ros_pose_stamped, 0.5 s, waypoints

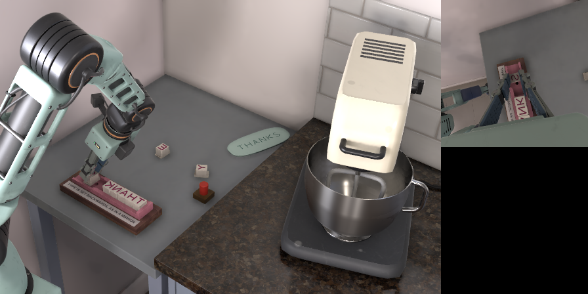R 422 79 914, 5 49 -87, 99 -12 -1, 25. Base. Camera -486 -730 1903, 70 37 -61, 49 -87 3
pose: {position: {x: 0.4220, y: 0.0789, z: 0.9141}, orientation: {x: -0.725, y: -0.640, z: -0.189, w: 0.171}}
gripper: {position: 0.0246}
base: {forward: 0.0000, left: 0.0000, turn_left: 0.000}

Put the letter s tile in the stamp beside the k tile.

pose: {position: {x: 0.4184, y: 0.0576, z: 0.9104}, orientation: {x: -0.725, y: -0.640, z: -0.189, w: 0.171}}
gripper: {position: 0.0151}
base: {forward: -0.0001, left: -0.0002, turn_left: 0.000}
